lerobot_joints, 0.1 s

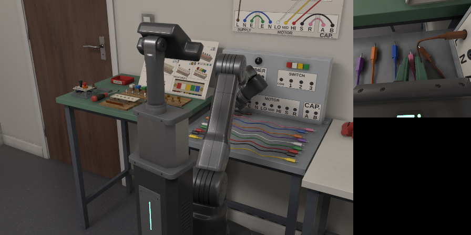R joints -17 45 55 46 76 -91, 632 294 20, -10 70 -70, 99 14 0, 12. Torso joints 217. Base. Camera -792 -582 671, 71 59 -38, 63 -77 -2
{"j1.pos": -17.2, "j2.pos": 45.0, "j3.pos": 55.1, "j4.pos": 46.2, "j5.pos": 76.5, "j6.pos": -90.7, "grip.pos": 11, "t1.pos": 217.0, "forward.pos": 0.0, "left.pos": 0.0, "turn_left.pos": 0.0}

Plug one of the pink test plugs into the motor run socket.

{"j1.pos": -17.3, "j2.pos": 42.2, "j3.pos": 56.9, "j4.pos": 46.0, "j5.pos": 74.0, "j6.pos": -86.6, "grip.pos": 0, "t1.pos": 217.1, "forward.pos": 0.0, "left.pos": 0.0, "turn_left.pos": 0.0}
